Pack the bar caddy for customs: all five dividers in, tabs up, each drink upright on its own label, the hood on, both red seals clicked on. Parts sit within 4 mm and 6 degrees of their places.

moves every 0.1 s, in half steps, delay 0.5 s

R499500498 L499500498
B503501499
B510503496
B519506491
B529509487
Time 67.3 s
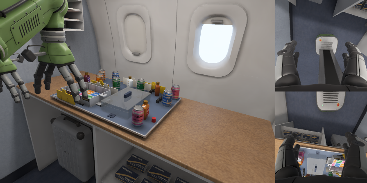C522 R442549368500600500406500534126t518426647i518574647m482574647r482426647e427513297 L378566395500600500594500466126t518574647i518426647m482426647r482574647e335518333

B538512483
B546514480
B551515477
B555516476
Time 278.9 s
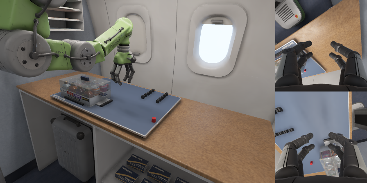C522 R486566450500600500425500433041t518471647i518528647m482529646r482472647e451524384 L343565508516598508455500589050t519532646i518467646m482467646r482533646e351529433

R564528424499512498500
R551550433499512498500
R529568457
R513572481
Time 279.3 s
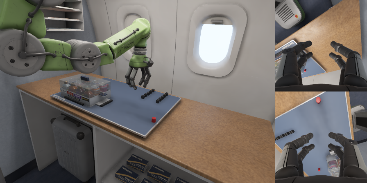C522 R505566436499600500419500441041t518471647i518528647m482529646r482472647e456523380 L343565508516598508455500589050t519532646i518467646m482467646r482533646e351529433

R503558495
R499540498502502499500
R497524500
R499510498
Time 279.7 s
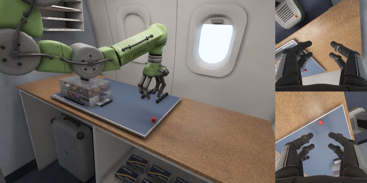C522 R519572420499600500414500449041t518471647i518528647m482529646r482472647e459527376 L343565507516598508455500589050t519532646i518467646m482467646r482533646e351529433

hold
hold
R499500498
hold
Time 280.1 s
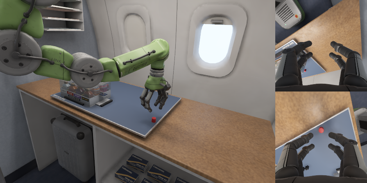C522 R521585418500600500413500450041t518471647i518528647m482529646r482472647e459533375 L343565508516598508455500589050t519532646i518467646m482467646r482533646e351529433

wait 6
R497516500t500506500i500494500m500496500r500505500
R497532500499498498500
R497540500t500506500m500496500r500505500
R500540500500500500500t500506500i500494500m500496500r500505500
R500532500t500506500i500494500m500496500r500505500
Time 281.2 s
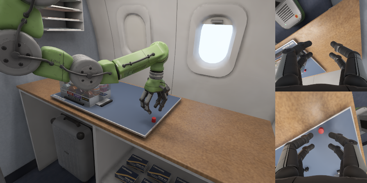C522 R521586418500600501413500450041t518471647i518528647m482529646r482472647e458534375 L343565508516598508455500589050t519532646i518467646m482467646r482533646e351529433

R499522498t500506500i500494500m500496500r500505500
Rt500506500i500494500m500496500r500505500
R499502498t500506500i500494500m500496500r500505500
Rt500500499i500499499m500496500r500505500
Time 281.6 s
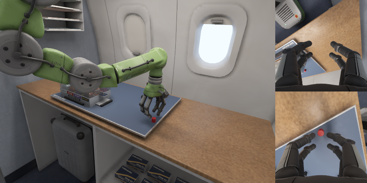C522 R521594418500600500414500449029t518478647i518523647m482525646r482477647e458537375 L343565508516598508455500589050t519532646i518467646m482467646r482533646e351529433

Rm500496500r500505500
Rm500496500r500505500
R500500497m500496500r500505500
Rm500496500r500505500
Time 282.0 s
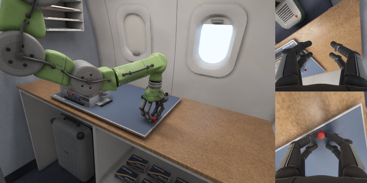C522 R521597419500600500414500450017t518484647i518517647m482520646r482482647e458539375 L343565508516598508455500589050t519532646i518467646m482467646r482533646e351529433

Rt500499500m500496500r500505500
Ri500500501m500496500r500505500
Rm500496500r500505500
Rm500496500r500503500
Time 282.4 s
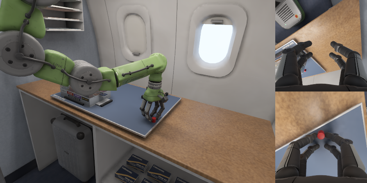C522 R521598419500600500414500450018t518483646i518517647m482516646r482488647e458539375 L343565508516598508455500589050t519532646i518467646m482467646r482533646e351529433

Ri500500499m500496500
Rm500495500
Ri500498499m500497500r500502499
Rt500506498i500489497m500491496r500510495
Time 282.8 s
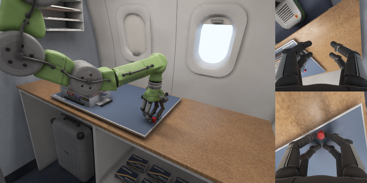C522 R521598418500600500414500450020t518482646i518518647m482511646r482494647e458539375 L343565508516598508455500589050t519532646i518467646m482467646r482533646e351529433

Rt500502500i500498500m500496499r500502499
Ri500498499m500495498r500505498
Rt500508497i500490496m500487494r500513494
Rt500514494i500481491m500479488r500522488
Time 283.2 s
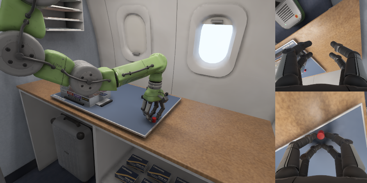C522 R521598418500600500414500450020t518482646i518518646m482508647r482494647e458539375 L343565508516598508455500589050t519532646i518467646m482467646r482533646e351529433

Rt500516493i500479490m500476487r500524486
R499494498
R499476498
R499452498
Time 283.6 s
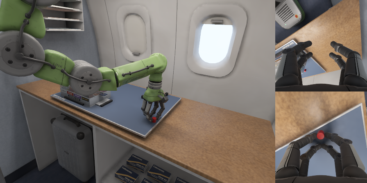C522 R521598418500600500414500450017t518483647i518516646m482507647r482495647e458539375 L343565508516598508455500589050t519532646i518467646m482467646r482533646e351529433

R499428498
R494412502e506472508
R481404511500498500500e502468509
R463406521498496501500
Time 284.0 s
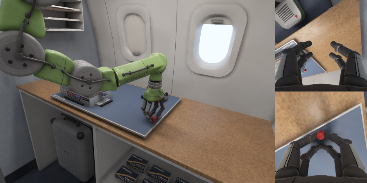C522 R521597418500600500414500450014t518484646i518514645m482506646r482496646e458539375 L343565508516598508455500589050t519532646i518467646m482467646r482533646e351529433

R440420535498494501500
R423440545498492501500
R415460551500490500500e473486505
R409476554501490502500e477498507
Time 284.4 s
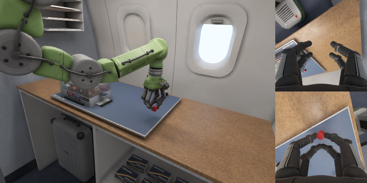C522 R520581419501600500414501450014t518484646i518514645m482506646r482496646e458534375 L343565507516598508455500589050t519532646i518467646m482467646r482533646e351529433

R406488556500490503500
R406496556500490503500
R405500555500490503500
R405500555501490502500
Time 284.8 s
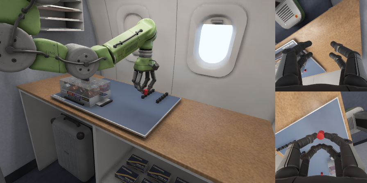C522 R507565427501600500416501445014t518484646i518514645m482506646r482496646e454526376 L343565508515598508455500589050t519532646i518467646m482467646r482533646e351529432

R406500556501490502500
R408500555501490502500
R406500556501490502500
R408500555501490502500
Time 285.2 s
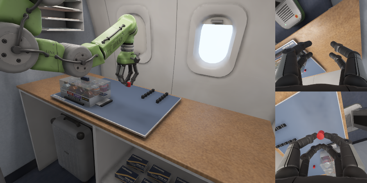C522 R486563440501600499421500439014t518484646i518514645m482506646r482496646e449526378 L343565508516598508455500589050t519532646i518467646m482467646r482533646e351529432

R408500555501490502500e482496541
R406498556501490502500e479488544
R408498555501490502500e478482545
R406500553501490502500e474482546 Le500508503
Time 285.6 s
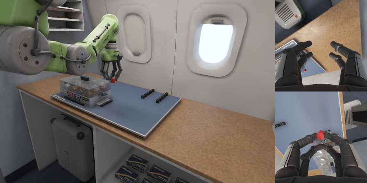C522 R466563452501600499425500433014t518484646i518514645m482506646r482496646e445527382 L342565508516598508455500589050t519532646i518467646m482467646r482533646e351529432

R405500555501490502500e471480549
R406498556501490502500e467482554
R409496556504492502500e466484555
R409498556504492502500e461488556 Le498500501
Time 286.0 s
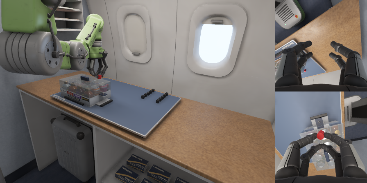C522 R446563465501600499431500428014t518484646i518514645m482506646r482496646e441526391 L342565508516598508455500589050t519532646i518467646m482467646r482533646e351529432

R408498555501490502500
R408500555501490502500
R409504556504490502500
R412514554504490502500
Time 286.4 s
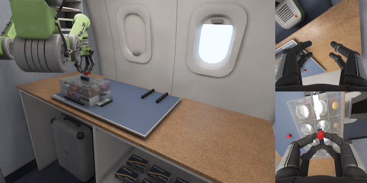C522 R425563477501600498436499423014t518484646i518514645m482506646r482496646e434521402 L342565508516598508455500589050t519532646i518467646m482467646r482533646e351530433

R425530545503492503500
R445548534503494503500
R469554519
R488550508
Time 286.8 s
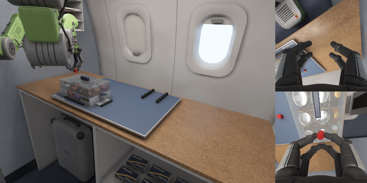C522 R405564490501600498442499419014t518484646i518514645m482506646r482496646e425517416 L342565508516598508455500589050t519532646i518467646m482467646r482533646e351530433

R500536500
R503522497
R503510497
R502504499i500480492
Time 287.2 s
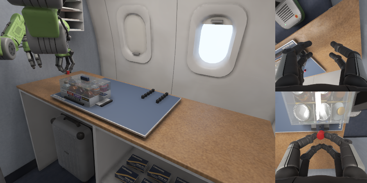C522 R390572499501600498446499416014t518484646i518514645m482506646r482496646e416514426 L342565508516598508455500589050t519532646i518467646m482467646r482533646e351530433

hold
hold
hold
hold
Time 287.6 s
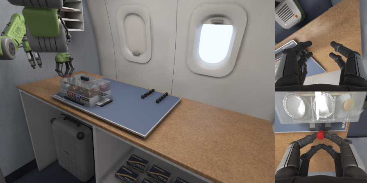C522 R389579499500600499446499416014t518484646i518514645m482506646r482496646e415517427 L343565508516598508455500589050t519532646i518467646m482467646r482533646e351530432

hold
hold
R502498496
hold
R502498496
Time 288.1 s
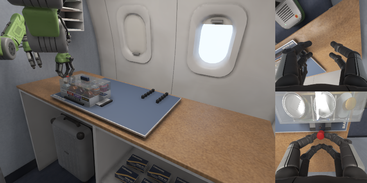C522 R389580499500600500446500416014t518484646i518514646m482506646r482496646e415517427 L342565508516598508455500589050t519532646i518467646m482467646r482533646e351530433

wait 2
R502498496
R506498495
R509498492
R511498491
R511498491
R509500492
R509502492
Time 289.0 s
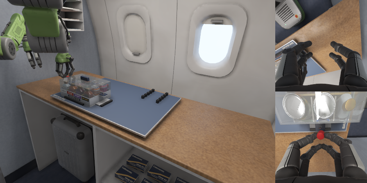C522 R389579499500600500446500416014t518484646i518514646m482506646r482496646e415518426 L342565508516598508455500589050t519532646i518467646m482467646r482533646e351530433

R508506494
R505508496
R503510497
R500510497
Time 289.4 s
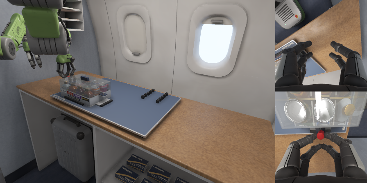C522 R391579498500600500446500416014t518484646i518514646m482506646r482496646e417519425 L342565508516598508455500589050t519532646i518467646m482467646r482533646e351530433

R500508497
R500508497
hold
hold
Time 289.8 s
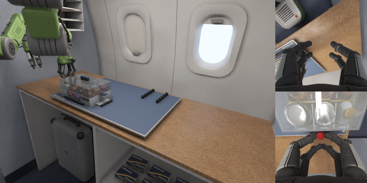C522 R393581497500600500446500416014t518484646i518514646m482506646r482496646e417520424 L342565508516598508455500589050t519532646i518467646m482467646r482533646e351530433

hold
R500500494t500510496i500487495m500484493r500516492
Rt500502499i500497499m500496498r500504498
Rt500499500i500501500m500501500r500499500
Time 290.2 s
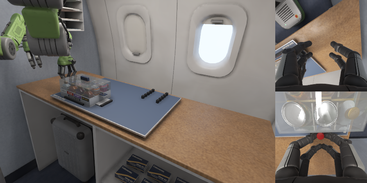C522 R393583498500600500446500416014t518484646i518514646m482506646r482496646e417521424 L342565508516598508455500589050t519532646i518467646m482467646r482533646e351530433

R500500497t500499500i500501500m500501500r500499500
Rt500499500i500502500m500502500r500498500
Rt500498500i500502500r500498500
Rt500493500i500507500m500509500r500491500
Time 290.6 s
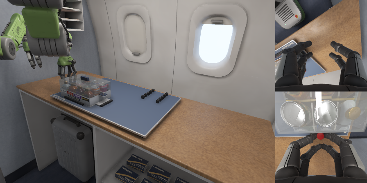C522 R393584498500600500446500416014t518484646i518514646m482506646r482496647e417521424 L342565508516598508455500589050t519532646i518467646m482467646r482533646e351530433

R502496496t500492500i500507500m500513500r500485500
R502490496t500495500i500505500r500486500
R500484497t500500501i500501501
R502478499t500503501
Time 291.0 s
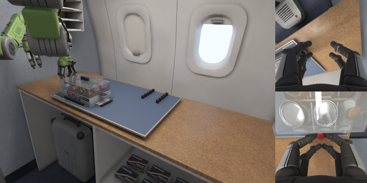C522 R393584498500600500446500416019t518482646i518516646m482509647r482494647e417521424 L342565508516598508455500589050t519532646i518467646m482467646r482533646e351530433

R502478499t500503500i500499500
R502484499
R500490497
hold
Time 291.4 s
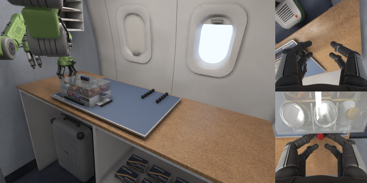C522 R393583497500600500446500416032t518475646i518523646m482519647r482482647e417521424 L342565508516598508455500589050t519532646i518467646m482467646r482533646e351530433

hold
hold
R500498497t500505500i500495500m500494500r500506500
R500496497
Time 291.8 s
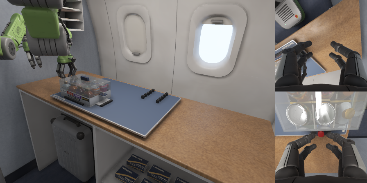C522 R393579498500600500446500416029t518478647i518522647m482522647r482478647e417520424 L342565508516598508455500589050t519532646i518467646m482467646r482533646e351530433

Rt500505500m500494500r500506500
Rt500505500i500495500m500494499r500506499
Rt500505500i500495500m500494500r500506500
Rt500505500m500495500r500506500
Rt500505500i500495500m500495500r500505500
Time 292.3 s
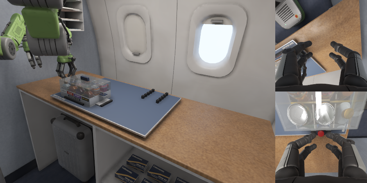C522 R393579498500600500446500416024t518480647i518520646m482520647r482480647e417520424 L342565508516598508455500589050t519532646i518467646m482467646r482533646e351530433

R500500497t500505500i500495500m500495500r500506500
Rt500505500i500495500m500495500r500506500
Rt500505500i500495500m500495500r500505500
Rt500504500i500495500
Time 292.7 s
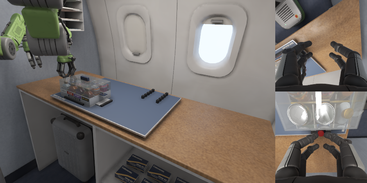C522 R393579498500600500446500416012t518487647i518514647m482513647r482487647e417519424 L342565508516598508455500589050t519532646i518467646m482467646r482533646e351530433

R500504497t500503499i500496499m500494498r500506498
R500530497t500513493i500481490m500479489r500521489
R502546496t500508496i500488494m500486493r500514493
R502516493t500508496i500488495m500486493r500514493
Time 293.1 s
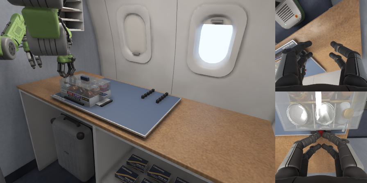C522 R393579498500600500446500416000t518493647i518509647m482508647r482493647e417520424 L342565508516598508455500589050t519532646i518467646m482467646r482533646e351530433

R502486490t500519490i500472484m500470481r500530481
R502478496t501529480i500459469m500458466r500542465
R502480499t500530479i500459467m500457464r500543464
Ri500459468m500457466
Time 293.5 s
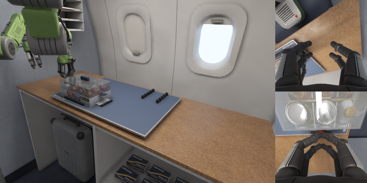C522 R393581498500600501446500416000t518496646i518506645m482506647r482495647e417520425 L342565507516598508455500589050t519532646i518467646m482467646r482533646e351530433

Rm500458466
hold
hold
Rt501529480
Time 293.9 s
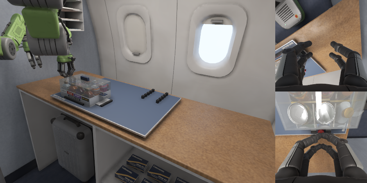C522 R393578498500600500446500416000t518496645i518506645m482505646r482496646e417519425 L342565508516598507455501589050t519532646i518467646m482467646r482533646e351530433

Rt501524485i500465476m500464474r500536474
R502498499t500517489i500473483m500472481r500528481
R502498499t500510494i500483491m500481489r500519489
Rt500503497i500493496m500491495r500509495
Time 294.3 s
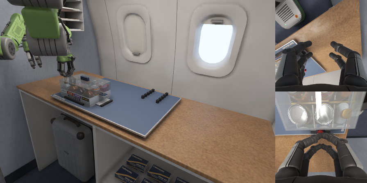C522 R393578497500600500446500416000t518497645i518506645m482505646r482496646e417519424 L342565507516598508455500589050t519532646i518467646m482467646r482533646e351530432

Rt500499499i500499499m500498498r500503498
Ri500500499r500503498
Rr500503498
R505482496t500498500i500502500m500500499r500500499 L517498499500504500500t500496500i500504500m500504500r500496500
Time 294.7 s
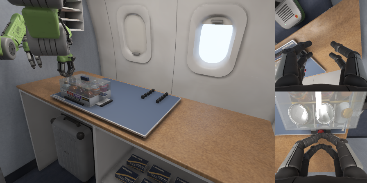C522 R393578498500600500446500416000t518496645i518506645m482505646r482495646e417519424 L342565508516598507455500589050t519532646i518467646m482467646r482533646e351530433

R509454492t500487502i500513502m500512501r500488501 L548498501498514501500i500506499m500507499r500493499
R527434482502502499500t500475501i500525502m500525501r500474501 L576498503500522503500t500499500i500501500m500502500r500498500
R554432467501506502500t500475501i500526502m500528501r500472501 L596498505501528504500t500498500i500503500m500503500r500497500
R576444456500510503500i500517500m500519500r500480500 L606496504498532504500t500491498i500512497m500512497r500488497
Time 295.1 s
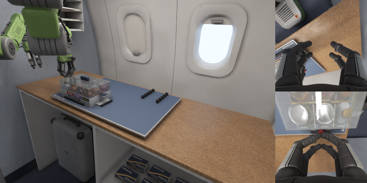C522 R393578498500600500446500416000t518493645i518507645m482507646r482494646e417519425 L342565508516598508455500589050t519532646i518467646m482467646r482533646e351530433

R589464448500512503500r500491499 L609496505498532504500t500499500i500503500m500503500r500497500
R597482444501512502500t500499500m500502500 L610498506500532503500t500502501i500498501m500498501r500502501
R600494441501512502500r500500499 L610498506501534504500
R598498443500512503500i500499500m500499500r500501500 L609496507501534504500
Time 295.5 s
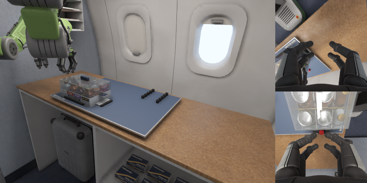C522 R397568496500600501445501416031t518476647i518523647m482522647r482479647e419517423 L354565509515599505465500594043t519530646i518470646m482471646r482529646e353530433

R600500444498514501500t500501500 L610498506501534502500m500498500r500502500
R601500443500514500500 L610498506501532502500
R601502443501512502500e536502443 L610498506503532503500
R600502441501512502500t500501500m500499500r500501500 L609496505503532503500
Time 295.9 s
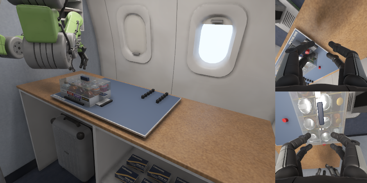C522 R416561485497600503438501421053t518465647i518534647m482535647r482465646e429520412 L378565510512599501489501599038t519528646i518474646m482474646r482526646e358529437

R600500441501512502500 L609496505503532503500
R600500441500512500500 L609498507503534503500
R600500444500512500500 L609498507503534503500
R600502444501514502500 L609500507504532502500
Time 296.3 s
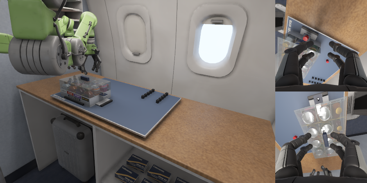C522 R437561474496600505431501428052t518466647i518534647m482534647r482466646e438524399 L402565512508600498515501599041t519529647i518472647m482472647r482528646e367527444

R598500443501514502500 L609504507504532502500
R598500443501512502500 L600520507504530502500
R598500443501512502500 L586544506503526500500
R598500443501512502500e526510491 L561566503504520499500e528502511
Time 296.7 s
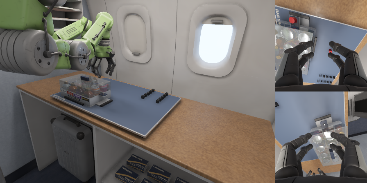C522 R459560462495600507425501434051t518467647i518534647m482534647r482466647e444524388 L426565514503600497539501592041t519529647i518472647m482472647r482528646e380523452

R597498444502512499500 L529574504
R595498445502512499500 L506568500
R595498445503512500500 L496548501500500497500
R597498444503514500500 L493532501
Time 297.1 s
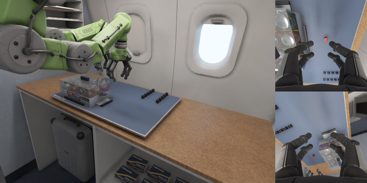C522 R480561450493599509419500442051t518467647i518534647m482534647r482466647e449524381 L448568515500600498559501581041t519529647i518472647m482471647r482528646e395518459

R597498444503514500500 L497516503
R591500446502512499500
R580498453502510499500
R568498460502508499500e543486501 L496498498
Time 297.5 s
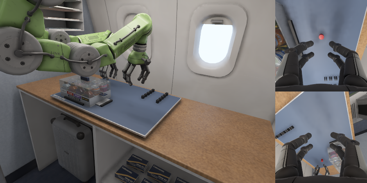C522 R502561438493599512414500449051t518467647i518534647m482534647r482466647e454525379 L455583515500600500564501577041t519529647i518472647m482471647r482528646e401520461

R557498468502508499500e536482499 Le501506502
R536498477e523490499
R512498490e510498499
Re503500500 L497498500
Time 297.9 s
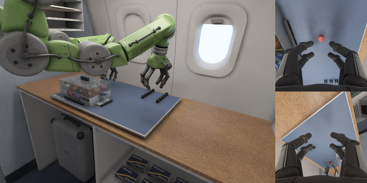C522 R523561427493599515409500458051t518467647i518534647m482534647r482466647e464524378 L455586516500600500564500577041t519529647i518472647m482471647r482528646e400521461

hold
hold
hold
hold
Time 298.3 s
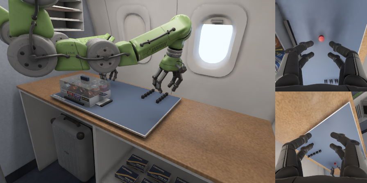C522 R534561421493598516408500462051t518467647i518534647m482534647r482466647e471521378 L455586516500600500564500577041t519529647i518472647m482471647r482528646e400523461

R494498500 L496498498
R493498501 L494498500
hold
hold
hold
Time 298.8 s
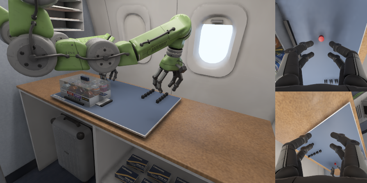C522 R534561421494599516408500462051t518467647i518534647m482534647r482466647e471521378 L455586516500600500564500577041t519529647i518472647m482471647r482528646e400522461

L497514500t500495500i500505500m500505500r500495500
L497532500
L497540500501500502500t500495500i500505500m500505500
L497540500t500495500i500505500m500505500r500495500
